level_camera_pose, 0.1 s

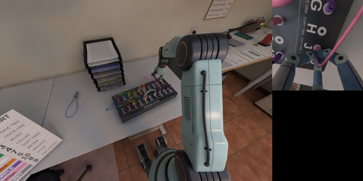R 191 562 563, 1 100 1, -19 -1 98, 1, tips 0 -8 147, 7 3 146, -8 5 146. Base. Camera 1393, 0 78 62, 100 0 0
R548641391501600501481499598001t500500500i500500500m500500500 B500500500

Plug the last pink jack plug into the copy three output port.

R548642391501600500481500598011t500491499i508505499m493503499
